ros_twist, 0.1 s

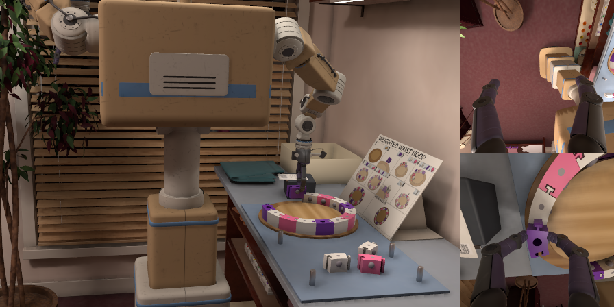R 353 -486 844, 0 1 -100, -99 16 0, 27, tips 0 -22 145, 0 22 145. L 297 280 1289, 0 0 -100, 0 -100 0, 126, tips 0 75 146, 0 -74 147. Base. Camera -1326 162 1390, 95 -21 -23, -21 -98 4

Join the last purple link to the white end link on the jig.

right_twist: {linear: {x: 0.000, y: -0.002, z: -0.028}, angular: {x: 0.00, y: 0.00, z: 0.00}}
right_gripper: {position: 0.013}
right_thumb: {thumb_x: 0.000, thumb_y: 0.000, thumb_z: 0.000}
right_index: {index_x: 0.000, index_y: 0.000, index_z: 0.000}
left_twist: {linear: {x: 0.000, y: 0.000, z: 0.000}, angular: {x: 0.00, y: 0.00, z: 0.00}}
left_gripper: {position: 0.126}
left_thumb: {thumb_x: 0.000, thumb_y: 0.000, thumb_z: 0.000}
left_index: {index_x: 0.000, index_y: 0.000, index_z: 0.000}
cmd_vel: {linear: {x: 0.000, y: 0.000}, angular: {z: 0.00}}
